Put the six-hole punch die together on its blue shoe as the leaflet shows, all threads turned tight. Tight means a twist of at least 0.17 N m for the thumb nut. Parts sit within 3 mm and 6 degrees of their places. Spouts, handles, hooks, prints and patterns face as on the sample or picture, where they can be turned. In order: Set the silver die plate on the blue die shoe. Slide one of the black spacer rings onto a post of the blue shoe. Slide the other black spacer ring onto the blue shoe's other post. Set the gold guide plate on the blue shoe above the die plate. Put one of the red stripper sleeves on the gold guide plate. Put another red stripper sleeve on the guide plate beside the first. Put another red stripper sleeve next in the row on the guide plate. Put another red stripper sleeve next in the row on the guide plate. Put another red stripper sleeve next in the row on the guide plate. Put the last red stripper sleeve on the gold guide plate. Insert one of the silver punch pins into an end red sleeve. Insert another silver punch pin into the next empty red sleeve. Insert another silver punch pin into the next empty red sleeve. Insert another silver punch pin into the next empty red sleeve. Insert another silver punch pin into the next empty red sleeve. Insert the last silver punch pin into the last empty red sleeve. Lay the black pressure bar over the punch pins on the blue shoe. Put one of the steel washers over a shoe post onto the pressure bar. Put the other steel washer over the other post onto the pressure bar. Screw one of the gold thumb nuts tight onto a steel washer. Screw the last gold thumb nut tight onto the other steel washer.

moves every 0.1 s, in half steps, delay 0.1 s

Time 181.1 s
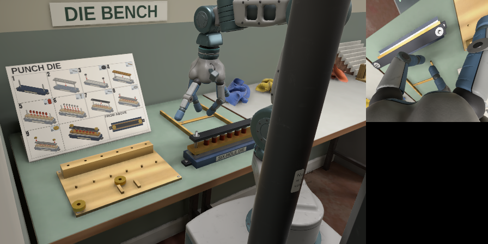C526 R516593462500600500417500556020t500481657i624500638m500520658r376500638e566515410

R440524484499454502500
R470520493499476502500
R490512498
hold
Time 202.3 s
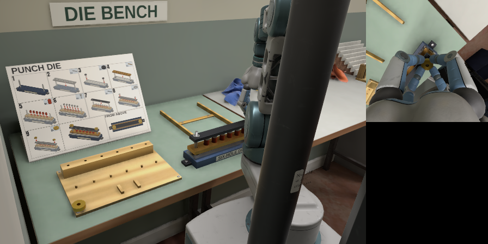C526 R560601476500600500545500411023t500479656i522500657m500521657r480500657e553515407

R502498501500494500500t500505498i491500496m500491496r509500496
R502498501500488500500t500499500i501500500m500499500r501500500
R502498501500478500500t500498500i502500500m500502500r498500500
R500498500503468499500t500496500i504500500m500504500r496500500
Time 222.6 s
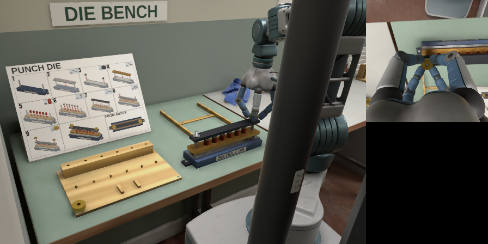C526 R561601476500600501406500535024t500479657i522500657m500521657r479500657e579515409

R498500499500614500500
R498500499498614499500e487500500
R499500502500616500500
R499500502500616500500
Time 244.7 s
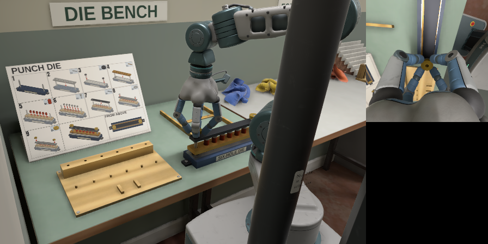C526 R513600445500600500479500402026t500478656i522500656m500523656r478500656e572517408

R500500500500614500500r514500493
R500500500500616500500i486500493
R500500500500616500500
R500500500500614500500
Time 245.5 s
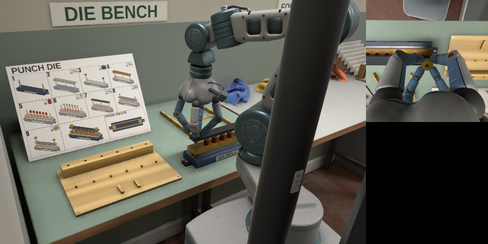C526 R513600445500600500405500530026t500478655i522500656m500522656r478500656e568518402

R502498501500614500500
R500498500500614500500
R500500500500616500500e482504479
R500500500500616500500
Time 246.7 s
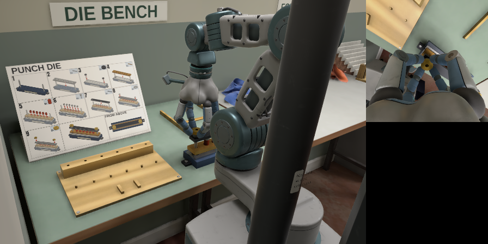C526 R513601445500600500594500533026t500478655i522500656m500522656r478500656e552521386

R500498500500608500500
R500498500500588500500
R500498500500550500500i486499493m500486493r513499494
Ri486499493r513499494
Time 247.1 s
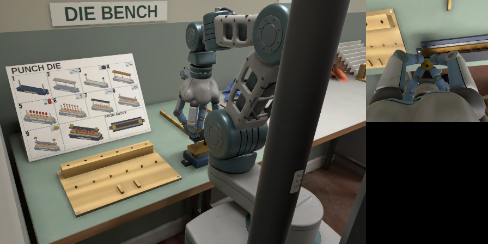C526 R513601445500600500593500464026t500478655i522500656m500522656r478500656e544521382

Rt500507497i488499495m500488494r512499495
Rt500505498i492499497m500492496r508499497
Ri492498496r508498497
Ri491498496m500491496r508498497
R502500501500498500500t500503499i495499498m500494498r505499498
R502500501502492501500t500501500i499500500m500499500r501500500
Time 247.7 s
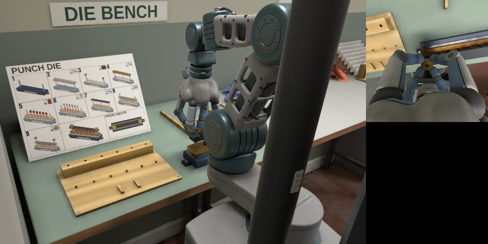C526 R513601445500600500593500462026t500477656i523500656m500522656r477500656e544521381

R500500500502484501500t500499500i501500500m500501500r499500500
R500500500500476500500
R500500500498464499500
R500500500500446500500e524500515
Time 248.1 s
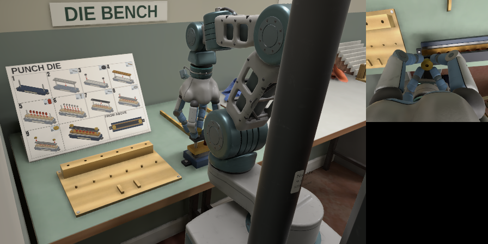C526 R513601445500600500596500472029t500476656i524500657m500524656r476500657e545521381

R500500500500428500500
R502500501500406500500
R500500500500392500500r501500499
R502500501500386500500
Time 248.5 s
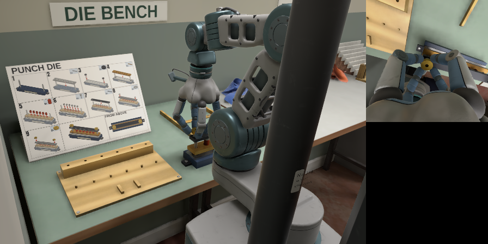C526 R513601445500600500597500523030t500476656i524500656m500524656r476500657e550521385

R502500501500386500500i502500500m500501500r499500500
R499500502500386500500t500499501m500502501r497500501
R500500500500386500500
R500500500500384500500t500499501
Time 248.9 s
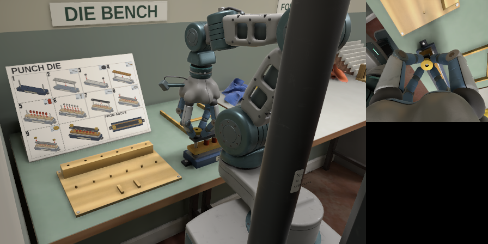C526 R513601445500600500549500587030t500475656i525500656m500525656r475500656e558521390

R500500500500384500500
R500500500500386500500t500499501i501500501
R500500500500386500500t500499500m500501500
R500500500500386500500t500499500i501500501r499500501
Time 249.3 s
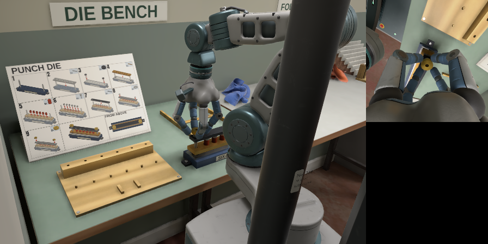C526 R513601445500600500469500595033t500474657i526500657m500526657r474500657e564520396

R500500500500384500500t500499500m500501501
R500500500500384500500
R500500500500386500500
R500500500500386500500
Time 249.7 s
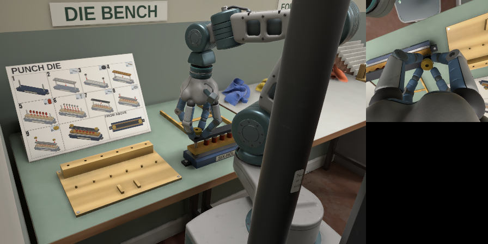C526 R513601445500600500408500540035t500473657i527500658m500527657r473500658e568519401

R499498502500386500500
R502500501500384500500
R500500500500384500500
R500500500500386500500
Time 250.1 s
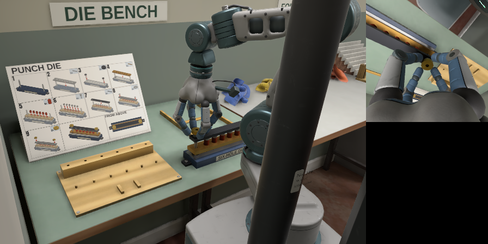C526 R513601445500600500409500459035t500473657i527500658m500527658r473500658e570517405

R500500500500386500500
R500500500502384501500
R500498500502386501500
R500500500500390500500
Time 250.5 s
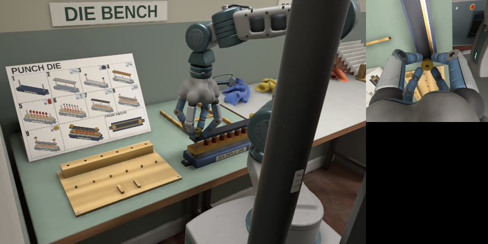C526 R513601445500600500469500405035t500473657i527500658m500527658r473500658e572516407

R500500500500410500500
R500500500500450500500
R500500500500484500500
R500500500500498500500
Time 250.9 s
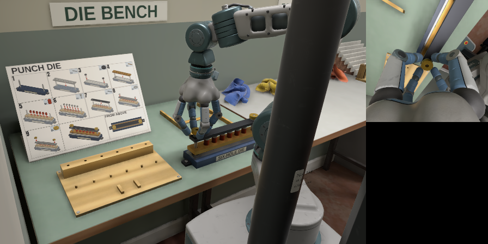C526 R513600445500600500529500404035t500473657i527500658m500527658r473500658e572516409

hold
Rt500503500i496500500m500496500r504500500
R500500500500506500500t500505500i495500500m500494500r506500500
R500500500500512500500t500505500i495500500m500494500r506500500
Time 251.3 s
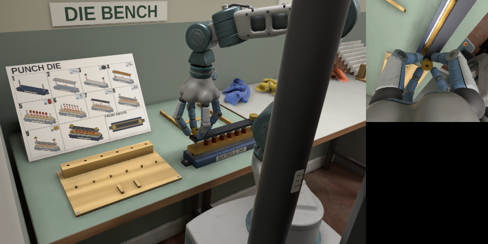C526 R513600445500600500530500405034t500474657i526500658m500526658r474500658e572516409

R500500500500520500500t500505500i495500500m500499500r503500500
R500500500500528500500t500503498i495500497m500493497r506500497
R500500500500544500500t500507496i488500494m500486493r513500493
R500502500500562500500t500509495i486500493m500483492r516500492
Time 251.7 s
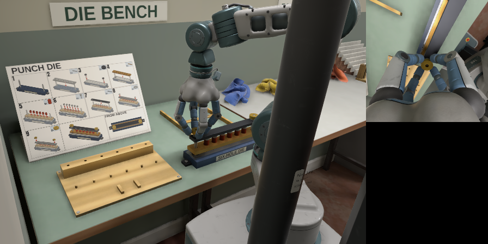C526 R513600445500600500517500401028t500477658i523500658m500524658r477500658e572516408

R500500500500584500500i486500493
R500498500500602500500t500510496i484500493m500482492r517500492
R500500500500612500500t500511495i482500491m500481490r519500491
R500500500500616500500
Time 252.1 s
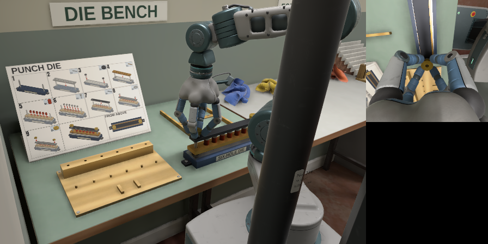C526 R513601445500600500461500408026t500478657i522500657m500522658r478500657e572517407

R500498500500616500500
R500498500500616500500m500481491
R499500502498616499500
R499500502498616499500
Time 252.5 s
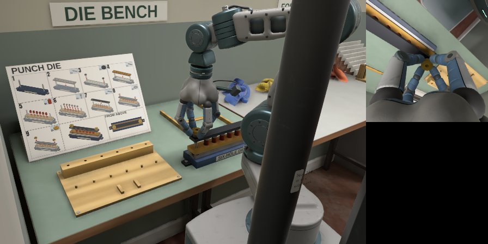C526 R513601445499600500405500467025t500478657i522500657m500522657r478500657e570518404

R500498500500614500500
R500498500500614500500e492506486
R499500502500616500500
R499500502500616500500
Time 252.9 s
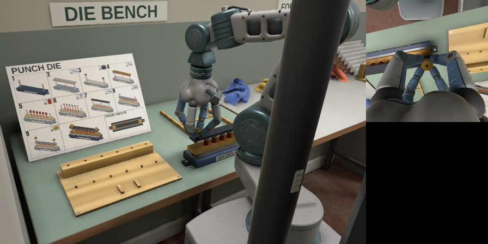C526 R513601445500600500412500548025t500478657i522500657m500522657r478500657e568519401

R500498500500616500500
R502498501500614500500
R501500503500614500500
R499500502500616500500
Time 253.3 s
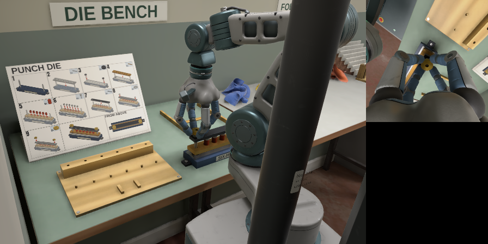C526 R513601445500600500477500597025t500478657i522500657m500522657r478500657e564520396

R502498501500616500500
R502500501500616500500
R500500500500614500500
R500498500500614500500
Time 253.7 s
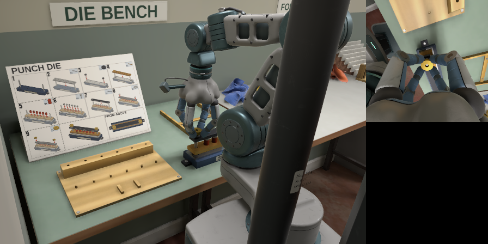C526 R513601445500600500557500582025t500478657i522500657m500522657r478500657e557521390

R502498501500616500500e468502476
R502500501500616500500
R502500501500612500500
R500498500500604500500
